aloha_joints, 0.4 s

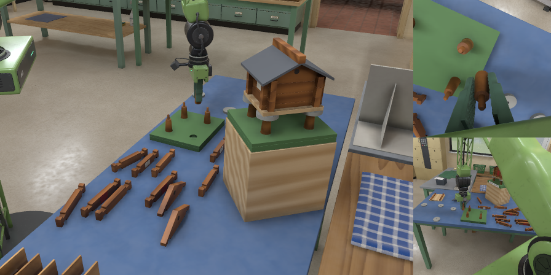R joints 3 50 121 0 9 -3, 738 -37 77, 0 0 -100, 0 100 0, 21. Torso joints 782. Base. Camera 475 -1345 676, 19 85 -49, 98 -21 2
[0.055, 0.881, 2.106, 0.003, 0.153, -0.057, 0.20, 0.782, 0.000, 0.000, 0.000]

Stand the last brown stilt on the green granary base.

[0.207, 0.859, 2.145, -0.019, 0.139, -0.187, 0.11, 0.782, 0.000, 0.000, 0.000]
